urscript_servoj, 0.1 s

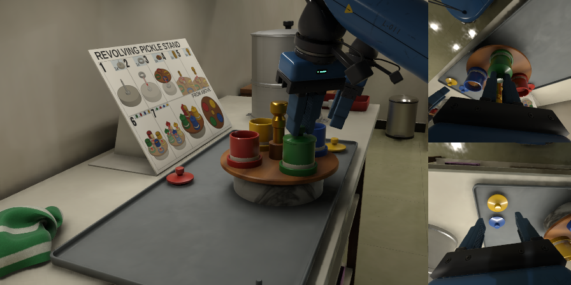R joints 12 -14 121 7 -91 -24, 400 -258 85, 29 6 -96, -22 97 0, 66. L joints -22 -3 122 7 -103 -23, 415 49 147, 20 -22 -96, 74 68 0, 17. Torso joints 740. Base. Camera 272 687 324, 41 -86 -30, -91 -42 -3
servoj([0.2165, -0.2470, 2.1073, 0.1238, -1.5898, -0.4222]) # right
rq_move(77) # right
servoj([-0.3876, -0.0543, 2.1277, 0.1275, -1.8003, -0.3953]) # left
rq_move(210) # left
set_torso([0.740])
set_base([0.000, 0.000, 0.0000])

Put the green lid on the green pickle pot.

rq_move(172) # right
servoj([-0.3854, -0.0530, 2.1228, 0.1315, -1.8009, -0.3956]) # left
rq_move(172) # left
set_base([0.000, 0.000, -0.0001])
